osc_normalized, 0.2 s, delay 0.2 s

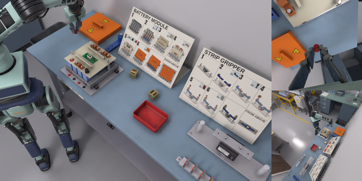R 251 -387 1025, 35 13 -93, -34 94 1, 18. Base. Camera -925 -382 1914, 57 -18 -80, -31 -95 0

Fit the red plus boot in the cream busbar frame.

[-0.284, 0.098, -0.005, -0.001, -0.011, 0.065, 0.85, 0.000, 0.000, 0.000]
